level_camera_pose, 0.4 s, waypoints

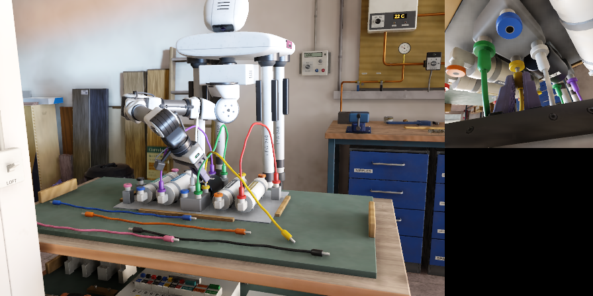R -66 319 1217, 44 81 39, -65 -1 76, 13. Base. Camera 429, 0 18 98, 100 2 0
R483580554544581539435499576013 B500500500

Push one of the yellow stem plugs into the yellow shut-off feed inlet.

R483581554544581539435499576000
